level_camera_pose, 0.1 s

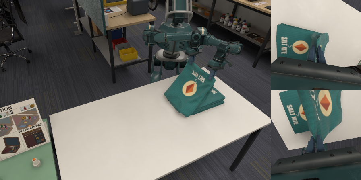R 409 811 1226, 2 100 -6, -90 -1 -43, 8. L 498 813 1042, -20 95 -23, -87 -28 -41, 7. Base. Camera 1084, 0 66 75, 100 1 0
R602703556502600494410499457008 L624703511480595477413472459007 B500500500

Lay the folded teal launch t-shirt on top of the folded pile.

R604703557502600494410499457004 L627704511481595477413472459004
